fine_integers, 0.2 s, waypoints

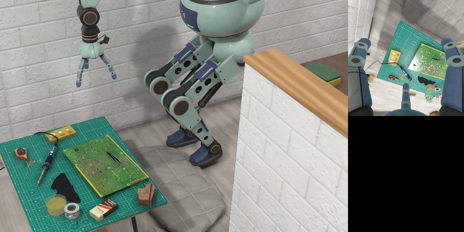R 421 -28 504, 0 0 -100, 0 100 0, 142, tips 0 -82 147, 71 41 147, -71 41 147. Base. Camera 951 1743 1526, -37 -75 -55, -90 44 1
42144,-2804,50368,-1,-31412,8,14210,0,-8181,14669,7073,4076,14674,-7073,4076,14674,0,0,0

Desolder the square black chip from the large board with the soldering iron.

42139,-2822,50371,0,-31414,1,14210,0,-8180,14669,7071,4075,14675,-7071,4074,14675,918,30,28
